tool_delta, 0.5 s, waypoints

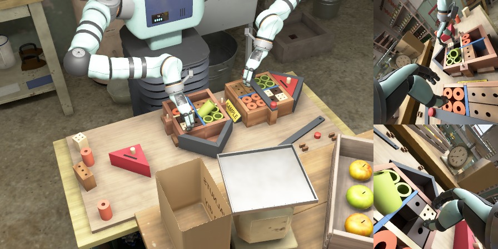R -44 1005 1055, 1 100 1, 37 0 -93, 37, tips 13 15 105, 20 64 105, 6 64 105. L 186 928 1182, -1 100 0, 48 0 88, 39, tips 13 -13 105, 20 -65 105, 5 -65 105. Base. Camera 1107, -3 69 72, 100 4 0

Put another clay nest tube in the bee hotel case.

R471497485500500491510t500495500i500505500m499505500 L500500500500500500499t500501500i500500500m500500500 B500500500
